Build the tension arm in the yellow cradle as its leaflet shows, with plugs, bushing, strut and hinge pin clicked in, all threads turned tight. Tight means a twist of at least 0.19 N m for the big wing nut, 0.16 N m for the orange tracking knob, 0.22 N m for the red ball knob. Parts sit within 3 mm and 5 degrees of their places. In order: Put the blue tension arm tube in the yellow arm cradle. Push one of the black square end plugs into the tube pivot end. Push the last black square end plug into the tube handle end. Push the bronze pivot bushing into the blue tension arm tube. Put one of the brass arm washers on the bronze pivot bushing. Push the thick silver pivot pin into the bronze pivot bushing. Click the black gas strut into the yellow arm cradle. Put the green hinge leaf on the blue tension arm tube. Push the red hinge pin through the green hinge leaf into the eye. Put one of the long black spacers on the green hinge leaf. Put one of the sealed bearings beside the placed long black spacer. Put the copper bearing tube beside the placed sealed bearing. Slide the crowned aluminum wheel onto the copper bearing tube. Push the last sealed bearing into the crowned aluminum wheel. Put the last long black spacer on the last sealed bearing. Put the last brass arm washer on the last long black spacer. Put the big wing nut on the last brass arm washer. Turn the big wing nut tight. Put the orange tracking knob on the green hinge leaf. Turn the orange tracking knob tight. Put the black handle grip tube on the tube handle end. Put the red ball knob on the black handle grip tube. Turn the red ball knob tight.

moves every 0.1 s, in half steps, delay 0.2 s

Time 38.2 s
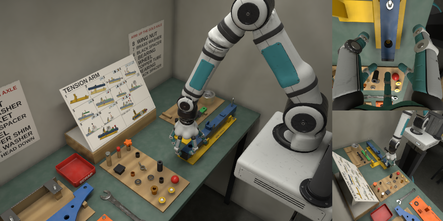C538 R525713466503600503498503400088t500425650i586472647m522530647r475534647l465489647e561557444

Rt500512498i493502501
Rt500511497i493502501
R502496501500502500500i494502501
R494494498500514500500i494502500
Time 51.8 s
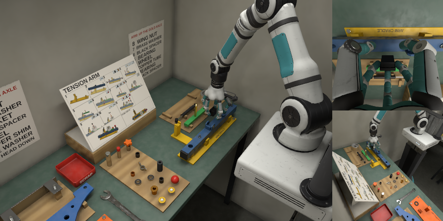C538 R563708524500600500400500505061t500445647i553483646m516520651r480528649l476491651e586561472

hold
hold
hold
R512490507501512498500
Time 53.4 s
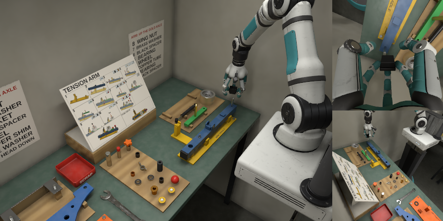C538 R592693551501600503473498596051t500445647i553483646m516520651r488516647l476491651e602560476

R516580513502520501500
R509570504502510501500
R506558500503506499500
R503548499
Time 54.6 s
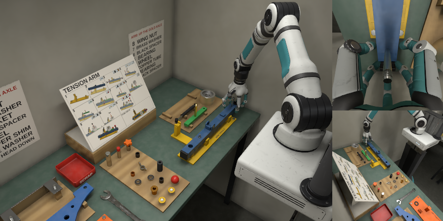C538 R599723558502600504504496600051t500445647i553483646m516520651r488516647l476491651e603580493

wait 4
R499496497
hold
hold
hold
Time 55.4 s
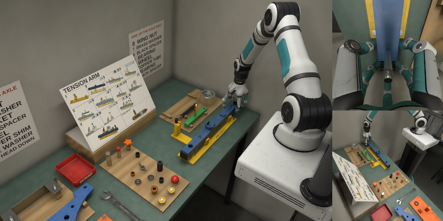C538 R599723558502600504504496600051t500445647i553483646m516520651r488516647l476491651e603580493

R497498492
R494498489
R492498488
R491498485
R491498485
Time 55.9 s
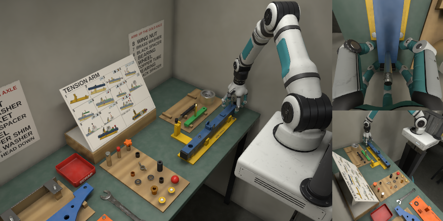C538 R598723557502600504504496600051t500445647i553483646m516520651r488516647l476491651e603579493

R492496488
hold
R500498496
hold
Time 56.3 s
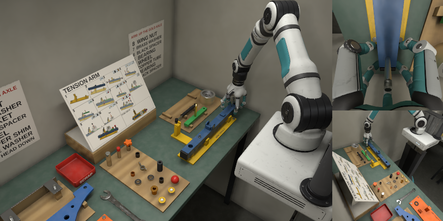C538 R597723554502600504504496600052t500445647i553483646m516520651r488517647l476491651e602578492

hold
hold
R495498491
R490498487
R489498485
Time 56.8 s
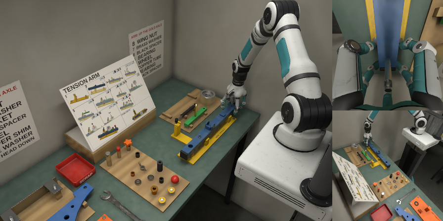C538 R597723554502600504504496600052t500445647i553483646m516520651r488517647l476491651e602578492

R489498480
R489498480m494490496r502497499
R489498480r504494497l513501495
R490500483r507490495l514500495
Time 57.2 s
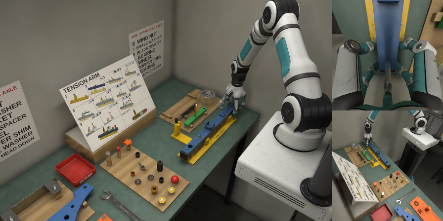C538 R595723552502600504504496600054t500445647i553483646m514523651r486519648l474494651e601577491

Rr510487493
Rr511487493l512503496
R496500490
R500500496
R506500502
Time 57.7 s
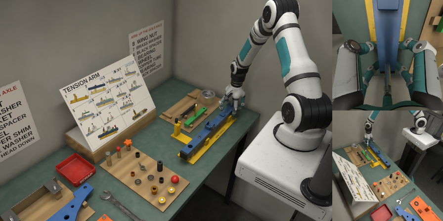C538 R594723551503600505504495600057t500445647i553483646m514522651r483522649l474492651e600576491

R507500505
R507500505
R506500502m491494496l509507496
Rl508509496
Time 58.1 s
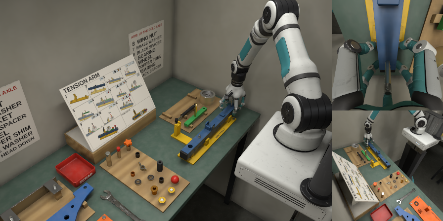C538 R595723552503600504504496600053t500445647i553483646m517519651r486519648l477489651e601577491

Rm489496497r507492495l507510497
Rr507491495
Rm505507500r496505499l491497500
Rm504506499r495506499l493498499
Rm504506499l493498499
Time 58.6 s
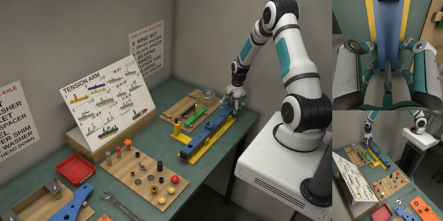C538 R595723553502600503504496600051t500445647i553483646m518517651r488517647l478488651e601578492

Rm503507499r495507501l492499499
Rm502508499r498504501l492500499
Rm502507498l492501498
Rm501504498r500500501l496501498
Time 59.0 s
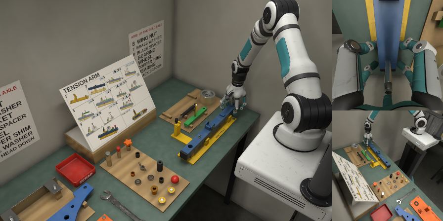C538 R596723553502600504504496600063t500445647i553483646m522525649r482524646l469486649e601578492

Rm500502498r500499500l498501498
Rr500499500
hold
Rm500501500
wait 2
R501480498t500504500i549484491m498497500r498503500l437480493
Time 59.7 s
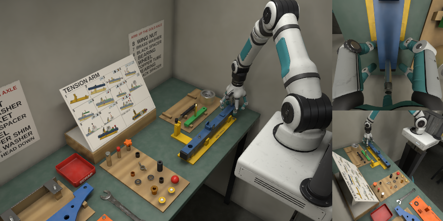C538 R596723553502600504504496600067t500445647i553483646m523531647r482525647l464488647e601578492

R499458497t500507500i560481483l423476482
R496436490t500510500
R488420482t500511500m499499500
R477410471t500511500l492497493
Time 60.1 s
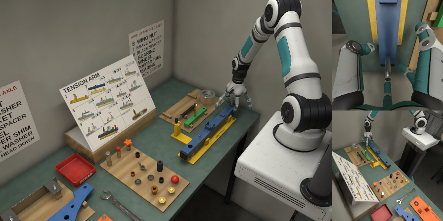C538 R595717553502600504504496600063t500450647i601467638m521529647r480527647l402468641e601575490

R470412459i502499498
R458432441t500504498i499500500m497496498r503496498l501500501
R448458428t500501500i500500499m499500500r500500499l499500500
R440486421497500501500t500503500m500501500r499501500
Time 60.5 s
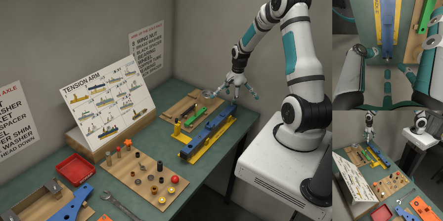C538 R590699546502600504504496600055t500462647i612464630m520528647r480527647l387463629e600562478

R437504417t500506499i499500501m497496499r503497499l501500501
R435512416t500514494m493489495r507490495l504501504
R436512415t500500501i501500500m501501501r499502501l499500499
R436512415m504505502r496505502
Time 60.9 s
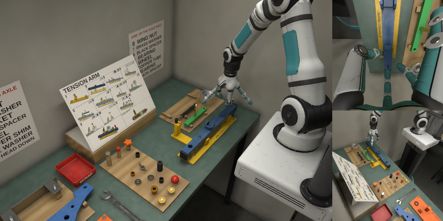C538 R576696528502600503504497600047t500467645i611464630m518525645r482525646l388464630e595554467

R436512415
R438512415497500501500
R437512417497500503500
R437512417
